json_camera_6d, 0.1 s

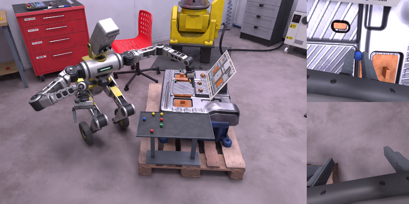R -413 112 1408, 4 99 14, -100 5 -7, 110. L 326 -141 1879, 27 83 48, -26 55 -80, 17. Base. Camera 1505, -1 -82 -57
{"right": {"position": [-0.413, 0.112, 1.408], "rotation": [0.080, 0.135, -0.988, -0.996, 0.055, -0.073], "gripper": 0.110}, "left": {"position": [0.326, -0.141, 1.879], "rotation": [0.928, -0.090, -0.360, -0.256, 0.547, -0.797], "gripper": 0.017}, "base": [0.000, 0.000, 0.000]}

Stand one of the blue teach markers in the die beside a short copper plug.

{"right": {"position": [-0.413, 0.112, 1.408], "rotation": [0.080, 0.135, -0.988, -0.996, 0.054, -0.073], "gripper": 0.110}, "left": {"position": [0.357, -0.165, 1.913], "rotation": [0.941, -0.132, -0.311, -0.188, 0.560, -0.807], "gripper": 0.001}, "base": [0.000, 0.000, 0.000]}
